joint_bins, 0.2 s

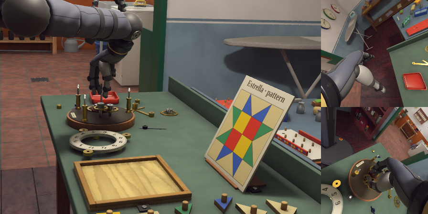R joints 57 73 -66 95 117 -75 -81, 442 -343 904, 0 0 -100, -8 100 0, 28, tips 15 25 124, 24 68 126, 6 69 126, -10 41 66, -21 39 59. L joints 84 6 -61 78 43 -98 57, 631 -25 1109, 0 0 -100, -100 0 0, 96, tips 15 12 123, 21 -106 124, 4 -106 125, -13 -107 122, -28 -104 102. Torso joints 696. Base. Camera -137 -1465 1230, 55 79 -28, 83 -56 5

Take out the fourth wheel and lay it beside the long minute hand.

126 127 127 126 127 130 126 74 128 128 128 128 128 128 128 128 128 128 128 128 128 128 128 128 128 128 128 128 128 128 255 128 128 128 128 128 128 128 128 128 128 128 128 128 128 128 128 128 128 128
